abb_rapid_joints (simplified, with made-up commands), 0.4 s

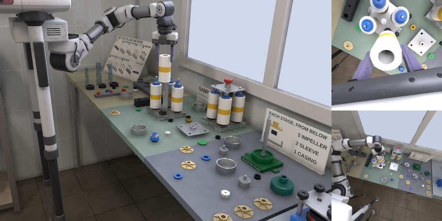R joints -34 116 74 104 66 100 60, 659 -169 303, 8 6 -99, 70 -71 1, 56. Torso joints 664. Base. Camera -41 -1379 588, 47 80 -36, 87 -50 4
MoveAbsJ [-34.4,115.8,74.0,104.2,66.2,100.2,60.5], v10, fine, tool0;
g_MoveTo 56.2;
Set_torso [664.2];
Set_base [0.0,0.0,0.0];

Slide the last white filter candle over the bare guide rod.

MoveAbsJ [-34.8,110.8,80.3,110.7,72.3,94.0,57.5], v200, fine, tool0;
g_MoveTo 52.6;
